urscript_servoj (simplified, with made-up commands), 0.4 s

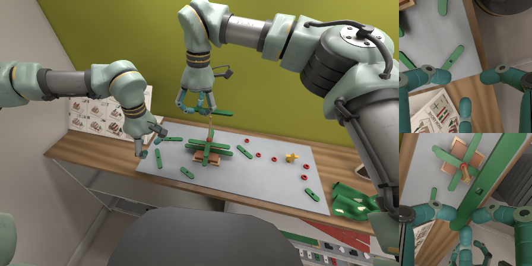R joints 106 1 -93 70 -109 115 39, 508 58 239, -7 1 -100, -99 14 7, 22, tips 0 -21 132, 14 9 130, -16 10 132. L joints 103 47 -103 119 -115 100 -137, 431 218 139, 0 0 -100, -100 -7 0, 43, tips 0 29 133, 25 -14 133, -25 -15 133. Torso joints 254. Base. Camera 106 10 566, 69 7 -72, 11 -99 0
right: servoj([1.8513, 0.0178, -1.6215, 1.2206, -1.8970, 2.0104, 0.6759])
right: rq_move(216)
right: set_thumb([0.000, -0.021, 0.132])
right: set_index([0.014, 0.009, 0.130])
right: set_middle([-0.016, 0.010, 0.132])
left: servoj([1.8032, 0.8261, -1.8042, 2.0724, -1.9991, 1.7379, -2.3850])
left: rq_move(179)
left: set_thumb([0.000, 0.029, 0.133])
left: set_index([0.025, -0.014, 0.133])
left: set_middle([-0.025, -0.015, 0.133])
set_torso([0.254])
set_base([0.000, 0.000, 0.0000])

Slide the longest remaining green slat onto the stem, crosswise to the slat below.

right: servoj([1.8423, -0.0322, -1.6770, 1.1602, -1.9232, 2.0185, 0.6642])
right: rq_move(243)
right: set_thumb([0.000, -0.015, 0.129])
right: set_index([0.012, 0.003, 0.127])
right: set_middle([-0.015, 0.004, 0.130])
left: set_thumb([0.000, 0.029, 0.132])
left: set_middle([-0.026, -0.015, 0.133])
set_base([0.000, 0.000, 0.0001])
